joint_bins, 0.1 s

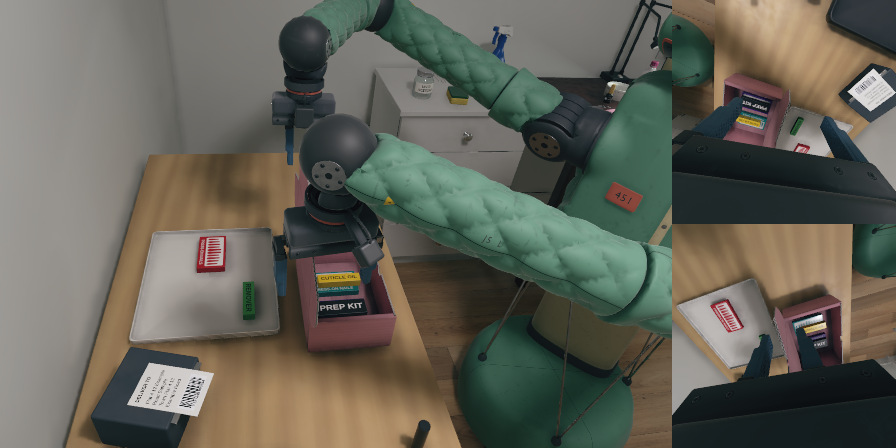R joints -24 110 36 108 112 -89 -19, 659 -525 237, 6 7 -100, -74 68 0, 34. L joints 99 -6 -76 55 93 -103 -60, 861 -273 233, -5 -7 -100, 85 -53 0, 110. Torso joints 458. Base. Camera 1224 34 702, -61 -50 -61, -67 73 8

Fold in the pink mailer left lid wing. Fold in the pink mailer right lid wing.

128 128 128 127 127 128 123 79 128 127 129 125 128 127 121 255 128 128 128 128
